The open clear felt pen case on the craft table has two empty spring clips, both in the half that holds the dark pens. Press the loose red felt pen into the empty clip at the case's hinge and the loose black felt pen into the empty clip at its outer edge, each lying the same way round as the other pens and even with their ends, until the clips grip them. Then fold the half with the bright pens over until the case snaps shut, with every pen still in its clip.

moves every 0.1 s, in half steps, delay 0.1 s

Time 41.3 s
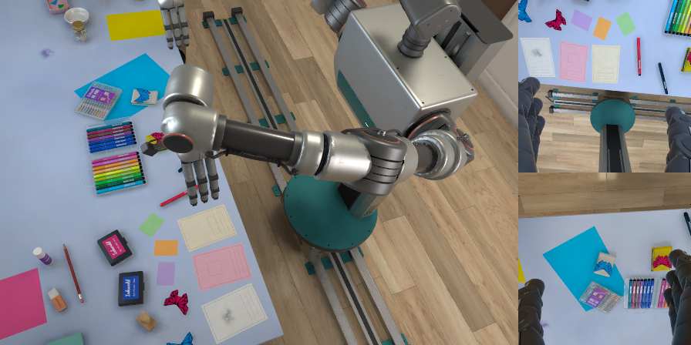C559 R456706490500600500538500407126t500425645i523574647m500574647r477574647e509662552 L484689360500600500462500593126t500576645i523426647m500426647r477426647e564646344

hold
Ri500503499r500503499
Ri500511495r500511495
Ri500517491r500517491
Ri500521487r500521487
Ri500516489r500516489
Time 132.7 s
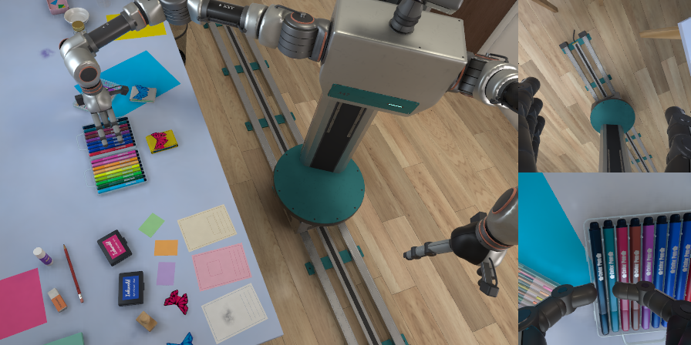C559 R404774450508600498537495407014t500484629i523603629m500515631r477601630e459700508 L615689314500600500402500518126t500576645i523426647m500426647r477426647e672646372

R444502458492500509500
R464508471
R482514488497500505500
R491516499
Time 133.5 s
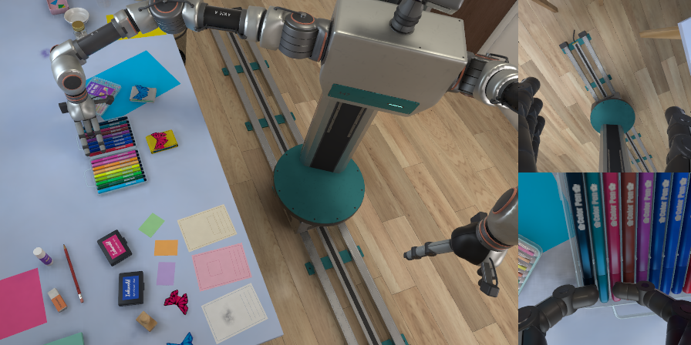C559 R393778443503600493538492408012t500485626i523603629m500515631r477601630e455698495 L616689314500600500402500518126t500576645i523426647m500426647r477426647e672646372

R497522505t500497504
R497522505t500496505
Rt500495506
R498516503t500494507m500499501
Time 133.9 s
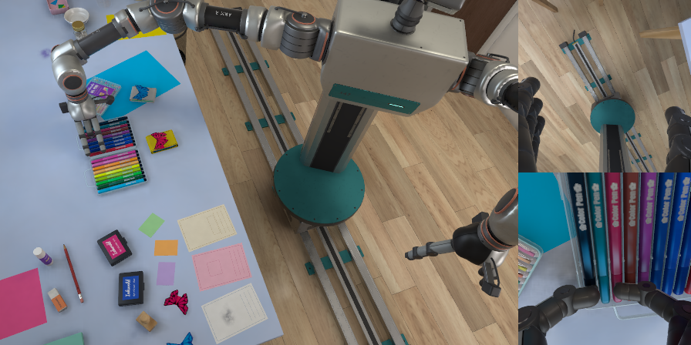C559 R393778443502600493538492408012t500486625i523603629m500516630r477601630e455698494 L616689314500600500402500518126t500576645i523426647m500426647r477426647e672646372

R498510503
R498506503t500493508m500498501
R498500503t500492507
R499498504t500492507m500499500
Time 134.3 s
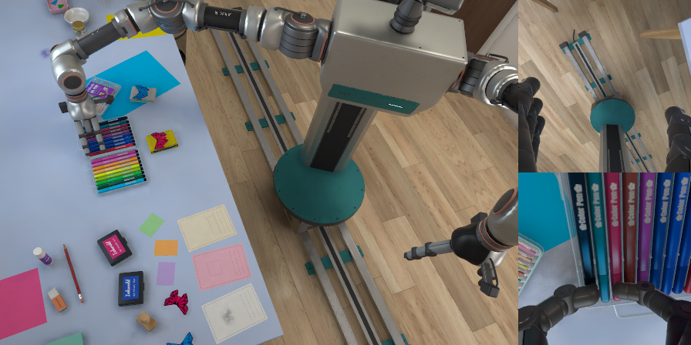C559 R392777443503600493538492408011t500486628i523603629m500515631r477601630e455698495 L616689314500600500402500518126t500576645i523426647m500426647r477426647e672647372

R501494503t500492506m500501500
R507488504t500493504
R516484508t500496502
R539488517t500501498
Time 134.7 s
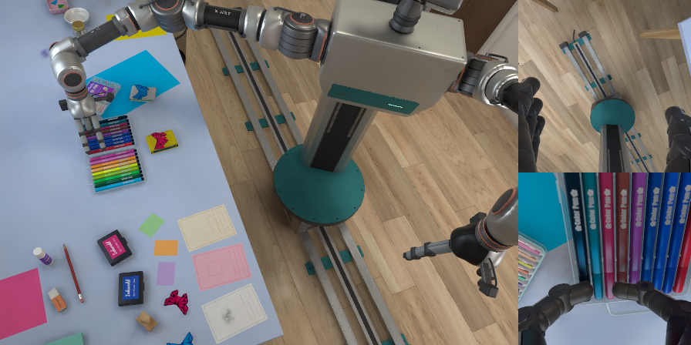C559 R393775444503600493538492408019t500479634i523603629m500515631r477601630e455698497 L615689313500600500402500518126t500576645i523426647m500426647r477426647e672646372

R562494522t500504496
R567496523t500505496
R556496521e523508556
R533498512e513506531
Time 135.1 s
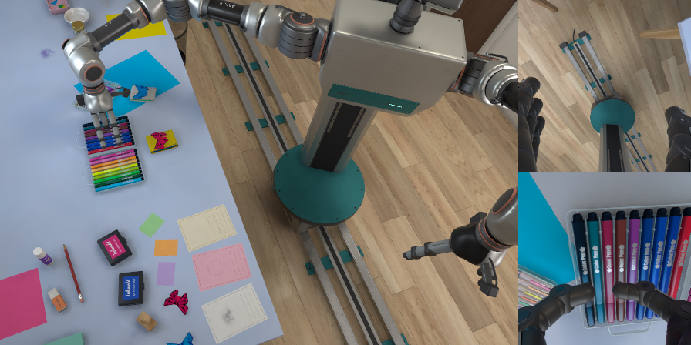C559 R406774448502600493538492408016t500482630i523603629m500515631r477601630e460699511 L615688314500600500402500518126t500576645i523426647m500426647r477426647e672646372

Re503502507
hold
hold
R497492501500484500500
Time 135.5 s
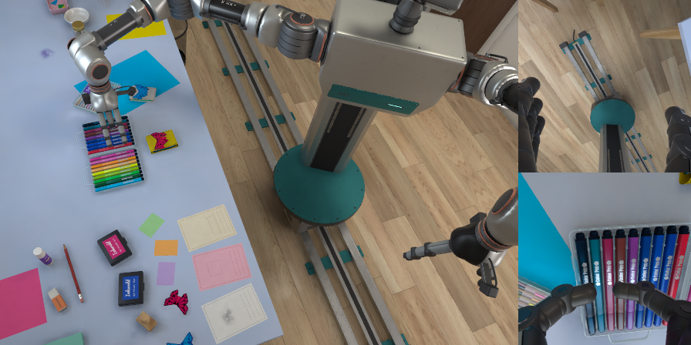C559 R408774449503600493538492408015t500483629i523603629m500515631r477601630e461700514 L615689313500600500402500518126t500576645i523426647m500426647r477426647e672647372

R494482501500466500500
R490476501501448498500
R484478502500432500500e492498483
R482488502500424500500e493500481
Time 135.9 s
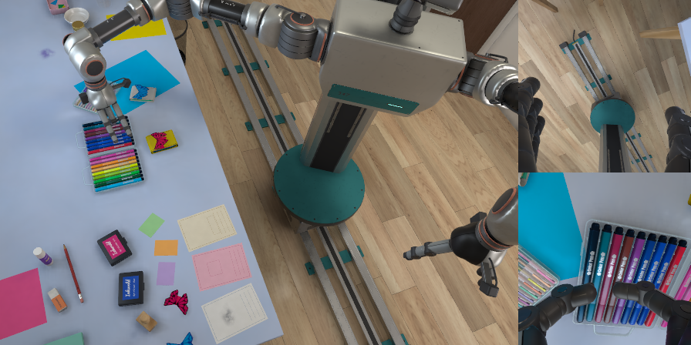C559 R407769450505600494565492424015t500483629i523603629m500515631r477601630e461699513 L615689314500600500402500518126t500576645i523426647m500426647r477426647e672647372

R482496502500420500500e489502473
R482500502500418500500
R482500502502418501500
R483500501502418501500
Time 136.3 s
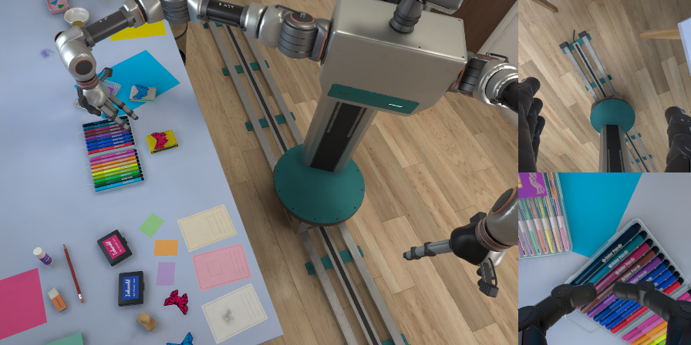C559 R403768450508600498597491476015t500483629i523603629m500515631r477601630e459699508 L615689314500600500402500518126t500576645i523426647m500426647r477426647e672646372

R483500501500418500500
R482500502499418502500
R482500502499418502500
R482500502502418501500e496504481
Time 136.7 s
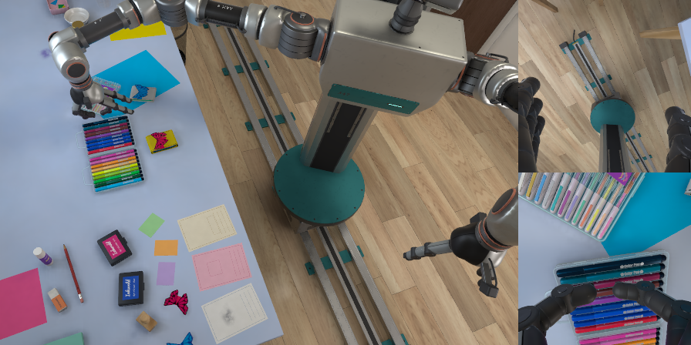C559 R399768451508600503592492538015t500483629i523603629m500515631r477601630e457697503 L615689314500600500402500518126t500576645i523426647m500426647r477426647e672646372

R482502502502420501500
R483500501500420500500
R483500503500418500500
R483500503499418502500
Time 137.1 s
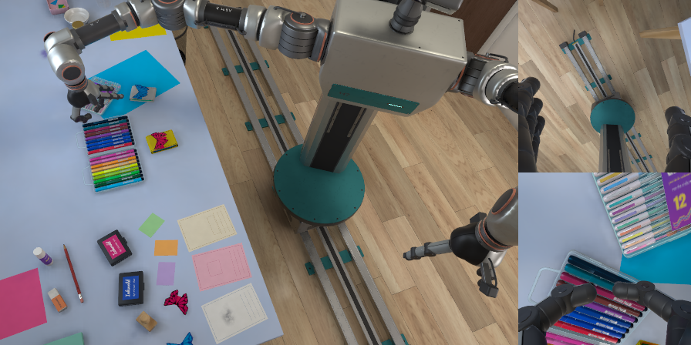C559 R395768451505600507552492585015t500483629i523603629m500515631r477601630e456697499 L615689313500600500402500518126t500576645i523426647m500426647r477426647e672646372

R483502503499418502500
R483510501500420500500
R483518501500424500500
R487520501500438500500
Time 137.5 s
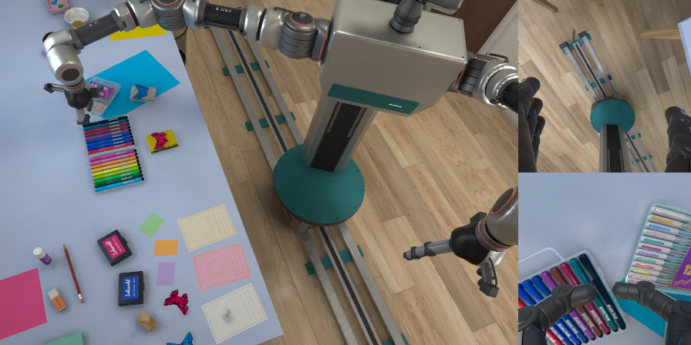C559 R391770452500600508492492599015t500483629i523603629m500515631r477601630e455697497 L615689314500600500402500518126t500576645i523426647m500426647r477426647e672646372

R492518502499456502500
R496512502499478502500
hold
R500500500
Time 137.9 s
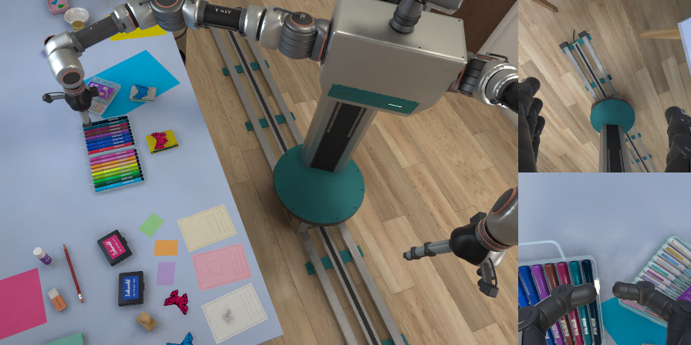C559 R389773452497600507465492593015t500483629i523603629m500515631r477601630e455697496 L615689314500600500402500518126t500576645i523426647m500426647r477426647e672646372

R500500500500500500500
R500500500
hold
R496506499
R492510497
R494514498
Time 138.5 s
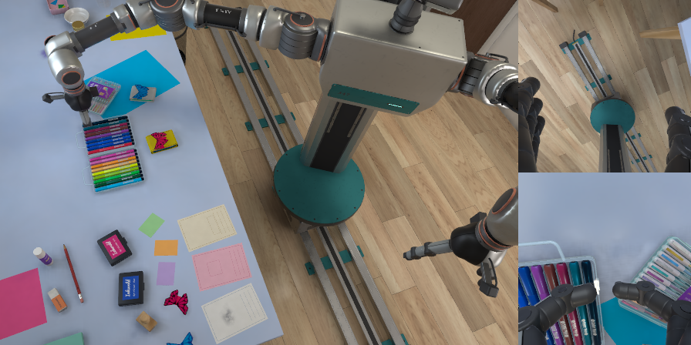C559 R389774452497600507465492593015t500483629i523603629m500515631r477601630e455697496 L615689314500600500402500518126t500576645i523426647m500426647r477426647e672646372

R497516501
R498514499
R500514500
R500516500
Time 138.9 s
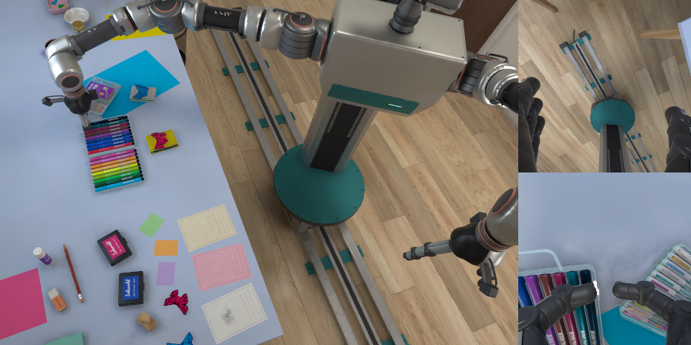C559 R388777452498600507465492593015t500483629i523603629m500515631r477601630e455697494 L615689314500600500402500518126t500576645i523426647m500426647r477426647e672646372

R500518500
R499520502
R498520503t500497503
Rt500496505
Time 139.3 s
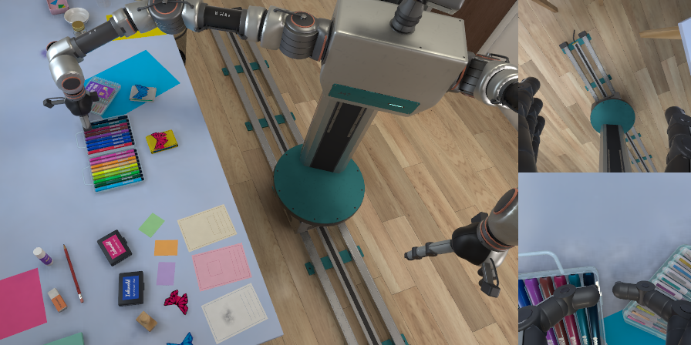C559 R388778451497600507465493593011t500486625i523603629m500515631r477601630e455697493 L616689314500600500402500518126t500576645i523426647m500426647r477426647e673646372

Rt500495506
R497512505t500494507
R497506505t500493507
R497502505t500493508
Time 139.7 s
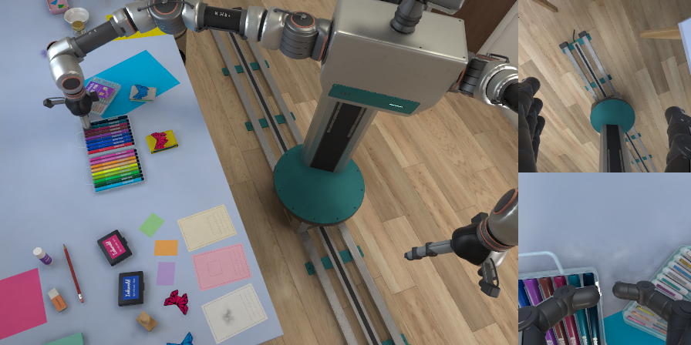C559 R388778452498600506465493593012t500486626i523603629m500515631r477601630e455697493 L616689314500600500402500518126t500576645i523426647m500426647r477426647e672646372

R499500504t500493507
R499496502
R500494500
R506488502
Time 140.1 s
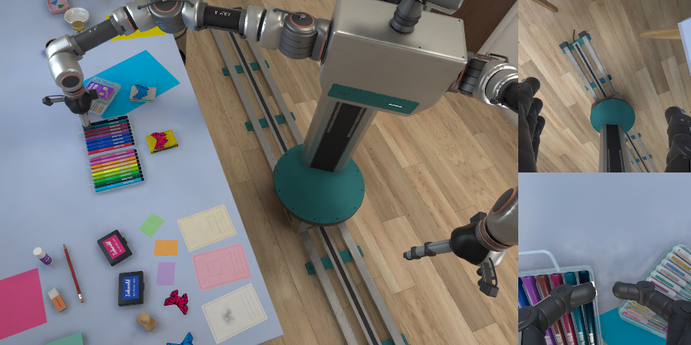C559 R388777452498600507465493593016t500482631i523603629m500515631r477601630e455697494 L615689314500600500402500518126t500576645i523426647m500426647r477426647e672646372

R517484507e507506529
R540486515t500502498e514512555
R562492522t500504496
R565496525
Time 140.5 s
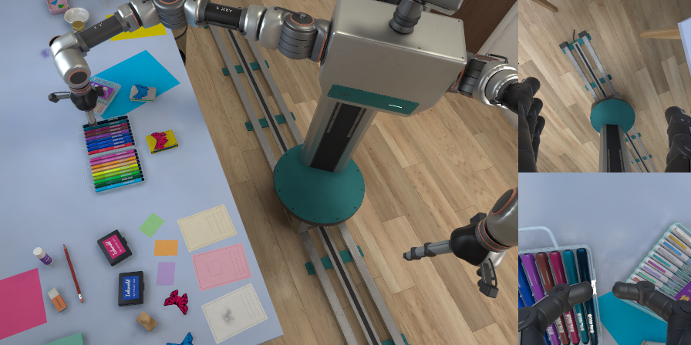C559 R394774454497600507465492593018t500480632i523603629m500515631r477601630e457698501 L615689313500600500402500518126t500576645i523426647m500426647r477426647e672647372

R558498522
R534500511
hold
hold
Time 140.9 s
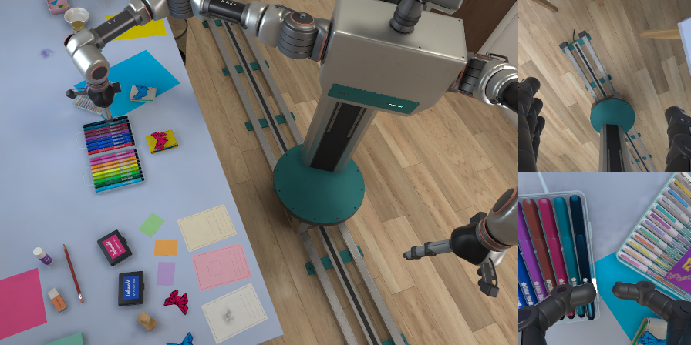C559 R404773458497600507465492593015t500483629i523603629m500515631r477601630e461699514 L615689314500600500402500518126t500576645i523426647m500426647r477426647e672646372

hold
hold
hold
R511504502
R518508505
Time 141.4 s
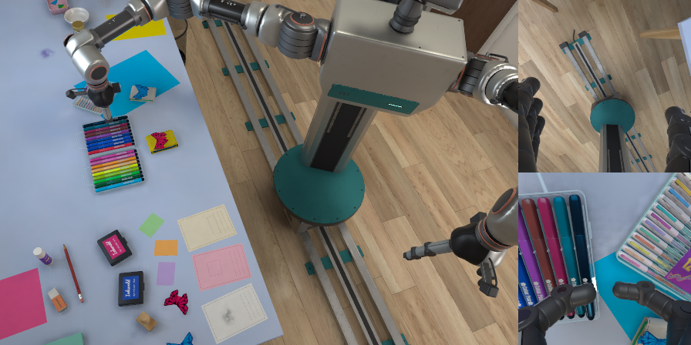C559 R404774458497600507465492593015t500483629i523603629m500515631r477601630e461699513 L615689314500600500402500518126t500576645i523426647m500426647r477426647e672646372

R514510504
R506514502
R502516501
R500516500e502506501
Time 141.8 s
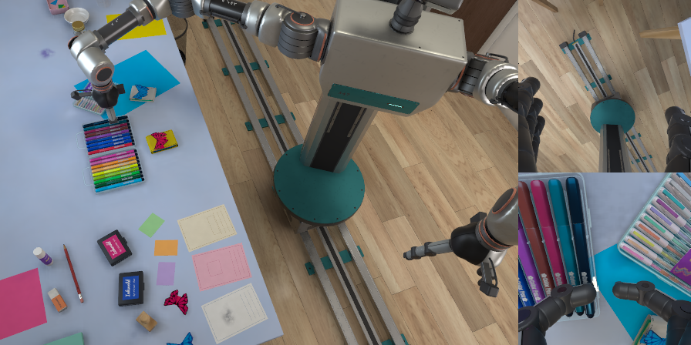C559 R407776459497600508465492593015t500483629i523603629m500515631r477601630e462699515 L615689314500600500402500518126t500576645i523426647m500426647r477426647e672646372

R500516500e499506497
R500518500e499506497
R499518502
R498520503
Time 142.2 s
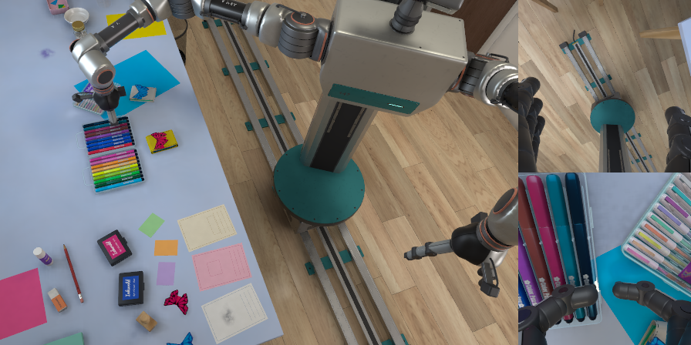C559 R407778458497600507465493593013t500485626i523603629m500515631r477601630e461700515 L616689314500600500402500518126t500576645i523426647m500426647r477426647e672646372

R497520505t500497505
R497518505t500496506
R497512505t500495507
R497506505
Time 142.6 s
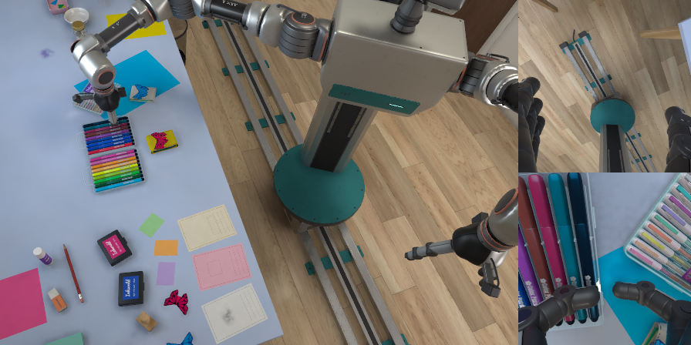C559 R407779458497600506465493593011t500486625i523603629m500515631r477601630e461700515 L616689314500600500402500518126t500576645i523426647m500426647r477426647e672646372

R497502508t500494507
R497500508t500494507
R498496503t500494506
R499492502
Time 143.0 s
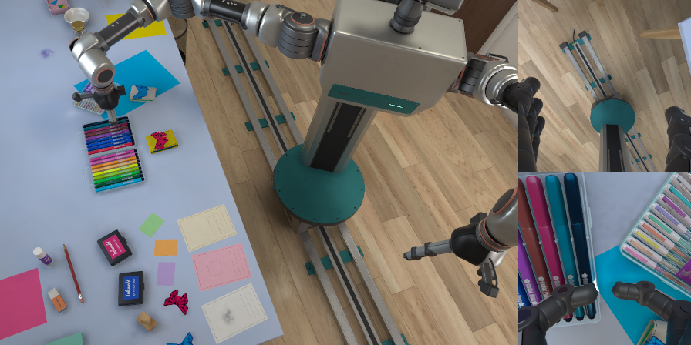C559 R407777459497600507465493593014t500483629i523603629m500515631r477601630e462700515 L615689314500600500402500518126t500576645i523426647m500426647r477426647e672646372

R499486502
R500480500t500498501
R500484500t500503497
Rt500504496
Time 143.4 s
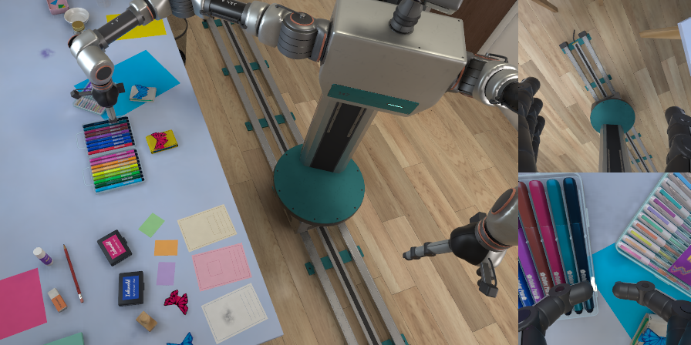C559 R407774459497600507465492593018t500479633i523603629m500515631r477601630e462699516 L615689314500600500402500518126t500576645i523426647m500426647r477426647e672646372

hold
Rt500502498
hold
hold
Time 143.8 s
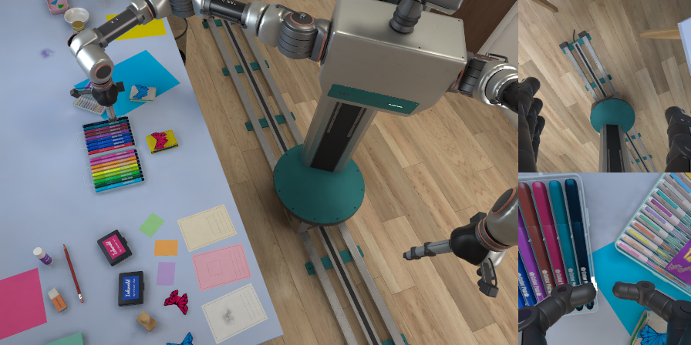C559 R407774459497600507465492593015t500483629i523603629m500515631r477601630e462699516 L615689314500600500402500518126t500576645i523426647m500426647r477426647e672646372

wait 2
R501490496500504500500
R502478489500510500500
R506470473497526501500
R512466457496542499500
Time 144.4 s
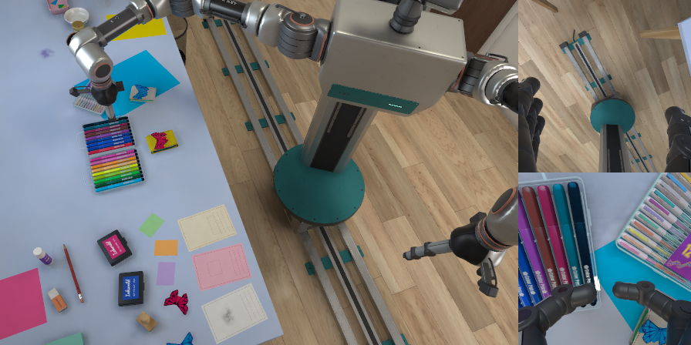C559 R407771458498600507468492594014t500483629i523603629m500515631r477601630e462699516 L615689314500600500402500518126t500576645i523426647m500426647r477426647e672646372

R512472457494542498500e490502479
R508480467497532498500e494506484
R504490483498518499500
hold
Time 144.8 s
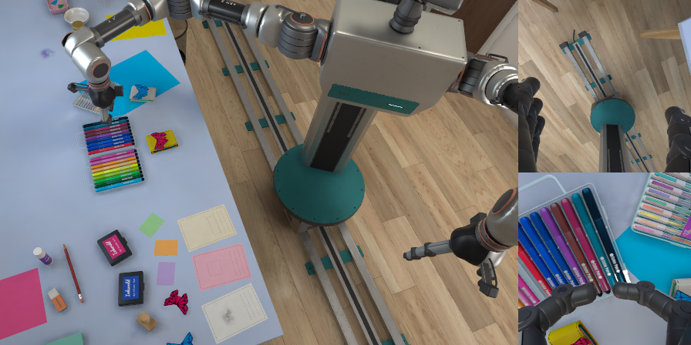C559 R409765450500600504497496600014t500483629i523603629m500515631r477601630e460699512 L615689313500600500402500518126t500576645i523426647m500426647r477426647e672646372

hold
hold
Rt500491507i500501499m500495502r500504496
Rt500478508m500501503
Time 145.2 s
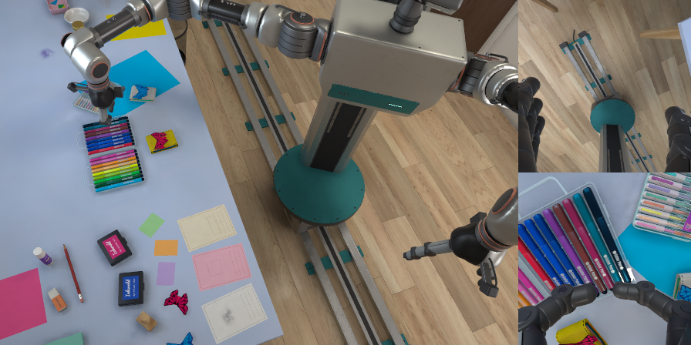C559 R409765449500600504499496600015t500483629i523603629m500515631r477601630e460699512 L615689314500600500402500518126t500576645i523426647m500426647r477426647e672646372

Rt500487508m500511504
Rt500483507m500511504
Rt500481505m500512504r500503497
Rt500480504m500512503
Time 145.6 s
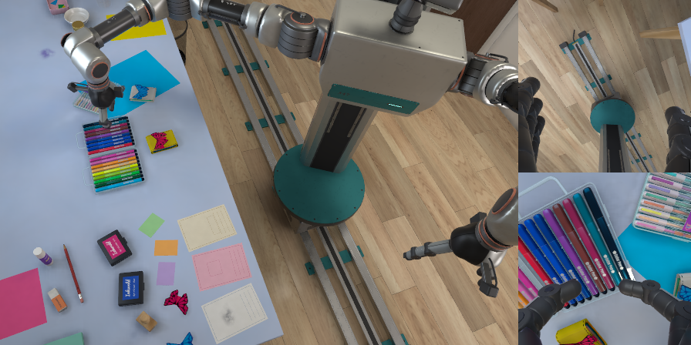C559 R409765449500600504499496600041t500465640i523603628m500523636r477603629e460699512 L615689314500600500402500518126t500576645i523426647m500426647r477426647e672646372

Rt500481502m500512502
Rt500483501m500512502
Rt500485501m500513502
Rt500488500m500513501
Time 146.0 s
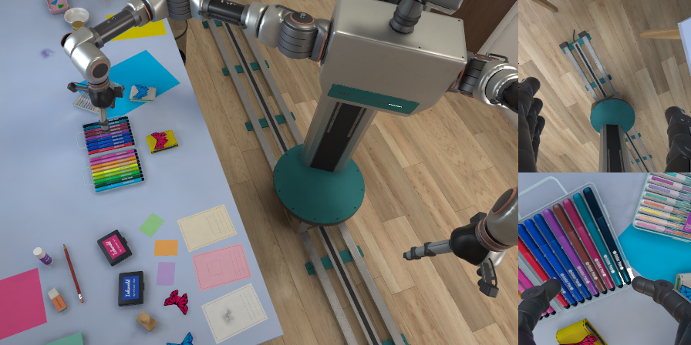C559 R409765449500600504499496600078t500442643i523603628m500537639r477604628e460699512 L615689314500600500402500518126t500576645i523426647m500426647r477426647e672646372

Rt500494500m500513500
Rt500496500m500512500
Rt500496500m500509500
R499500497t500496500m500507501
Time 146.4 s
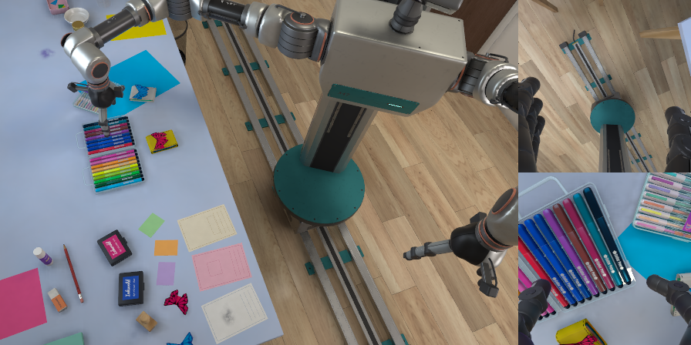C559 R409765449500600504499496600102t500432644i523603628m500552640r477604628e460699512 L615689314500600500402500518126t500576645i523426647m500426647r477426647e672646372

R503498485499510504500t500495500m500505501
R510494468501522510500t500495499m500505501
R517492446501534517500t500495499m500505501
R522490428503546524500t500494498m500505500
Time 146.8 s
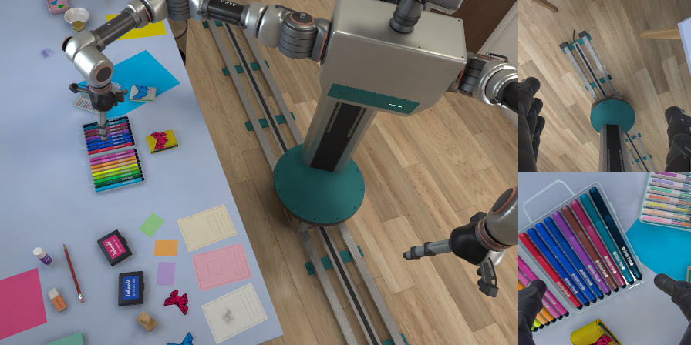C559 R411764444495600504511496599115t500427643i523604628m500559641r477604628e460698511 L615689314500600500402500518126t500576645i523426647m500426647r477426647e672646372

R523492419505552525500m500505500
R521496418508552524500t500495498m500505500
R523498419510552524500t500495498m500504500
R524500417512552522500t500495498m500504500
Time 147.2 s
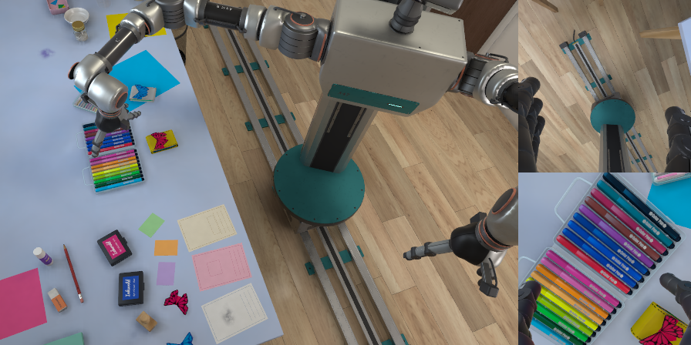C559 R415762426480597514549497587126t500422641i523604628m500566642r477604628e456696498 L615689314500600500402500518126t500576645i523426647m500426647r477426647e672646372

R522504416515552520500t500495498m500504500
R521508415518552519500t500495498m500504500
R520514417519552518500t500495498m500504500e513494352 Le502500501
R519520419520550516500t500495498m500504500
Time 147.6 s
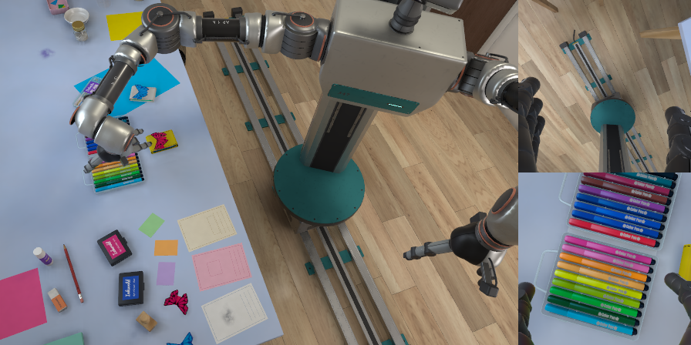C559 R420764408475590535580498560126t500416639i523604628m500570642r477604628e453694471 L615689314500600500402500518126t500576645i523426647m500426647r477426647e672646372

R516518433516540513500t500495497m500504500
R512518453512528508500t500495497m500504500
R507512476507514504500t500495497m500504499
Rm500505499
